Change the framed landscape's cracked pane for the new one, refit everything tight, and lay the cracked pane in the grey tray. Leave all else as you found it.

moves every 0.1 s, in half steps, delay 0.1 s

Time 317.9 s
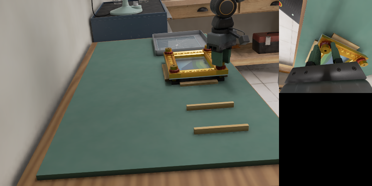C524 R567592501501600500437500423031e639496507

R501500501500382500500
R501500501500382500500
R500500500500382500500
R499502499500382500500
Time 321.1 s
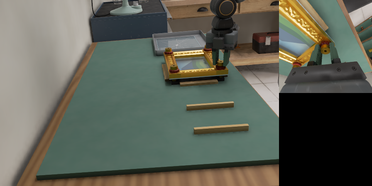C524 R567592501501600500574499433025e638496507

R500500500500618500500
R500500500500618500500
R500498500500620500500
R500498500500618500500
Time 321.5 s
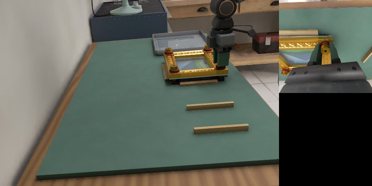C524 R567592501501600500482500402025e638496507

R500498500500618500500
R500498500500618500500
R500498500500618500500
R500498500500618500500
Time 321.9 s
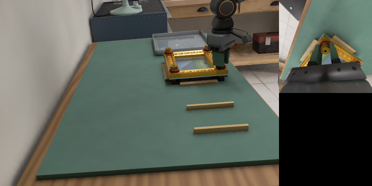C524 R567592501501600500418501443025e638496507

R500498500499618501500
R500498500499618501500
R500498500499618501500
R500498500499618501500
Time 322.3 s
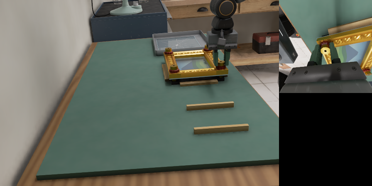C524 R567592501501600500404501529025e638496507

R500498500500618500500
R500498500500620500500
R500498500500610500510
R500498500500568500506
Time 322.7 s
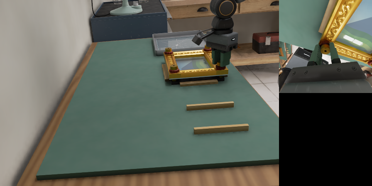C524 R567592501501600500461501592025e638496507

R500498500500524500500
hold
hold
hold
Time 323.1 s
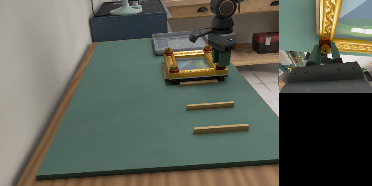C524 R567592501501600500471500596031e638496507

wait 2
R500500500500450500500
R500500500500400500500
R500500500500382500500
R500500500500382500500
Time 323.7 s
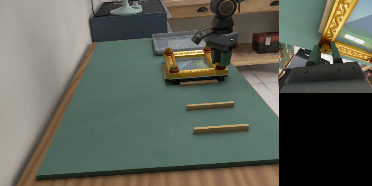C524 R567592501501600500423501563031e638496507

R500500500500382500500
R500500500500382500500
R500500500500382500500
R500500500500382500500
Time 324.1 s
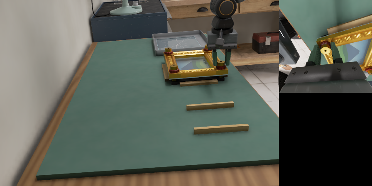C524 R567592501501600500401501490031e638496507

R500500500500382500500
R500500500500380500500
R500500500500382500500
R500500500500382500500
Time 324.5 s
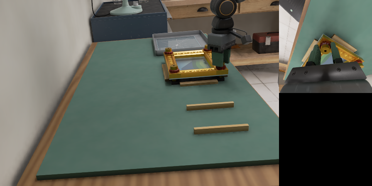C524 R567592501501600500446500416031e638496507

R501500501500382500500
R501500501500382500500
R500500500500384500500
R500500500500382500500
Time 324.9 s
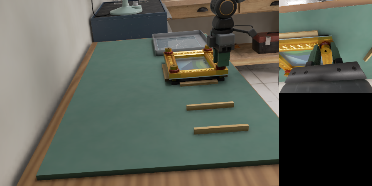C524 R568592501501600499532499405031e639496507

R500500500500380500500
R500498500500382500500
R500500500500382500500
R500500500501384501500
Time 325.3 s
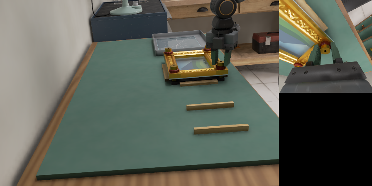C524 R567592501501600499594499467031e638496507

R500500500501382501500
R500500500500382500500
R500500500500384500500
R500500500500382500500
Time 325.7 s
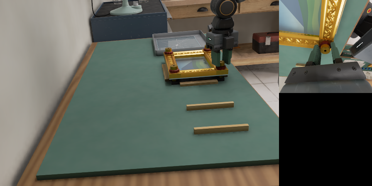C524 R568592501501600500585499553031e639496507

R500500500500382500500
R499500501500388500469
R500500500500432500500
R500498500500476500500
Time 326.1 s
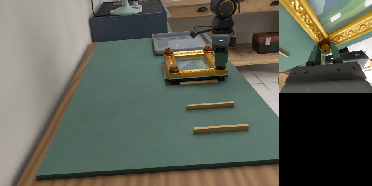C524 R567592501501600500519500598031e638496507

hold
R500500500
hold
R500500500500508500500
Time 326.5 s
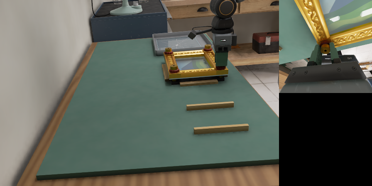C524 R567592501501600500515500599025e638496507

R500500500500550500500
R500500500500596500500
R500500500500614500500
R500500500500618500500
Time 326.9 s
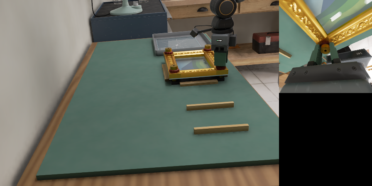C524 R567592501501600500560500580025e638496507

R500500500500616500500
R500500500500618500500
R500500500500618500500
R500500500500620500500
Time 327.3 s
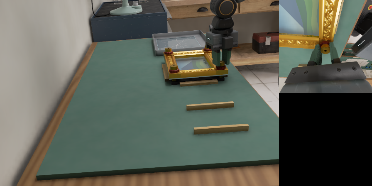C524 R567592501501600500600499505025e638496507

R500500500500620500500
R500500500500618500500
R500500500500618500500
R500500500500618500500
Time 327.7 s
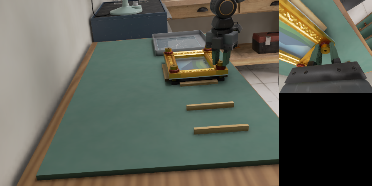C524 R567592501501600500557499418025e638496507

R500500500500618500500
R500500500500618500500
R500500500500618500500
R500500500500618500500
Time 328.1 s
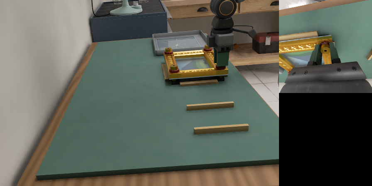C524 R567592501501600500482500402025e638496507

R500500500500618500500
R500500500500620500500
R500500500500620500500
R500500500500616500500
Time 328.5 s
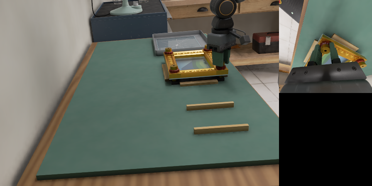C524 R567592501501600500407501463025e638496507

R500500500500616500500
R500500500500618500500
R500500500500618500500
R500500500500618500500
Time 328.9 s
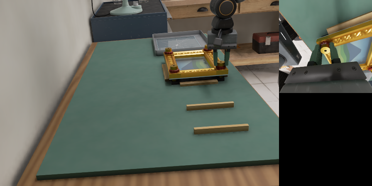C524 R567592501501600500408501539025e638496507

R500500500500620500500
R500500500500612500510
R500500500500568500506
R500498500500524500500
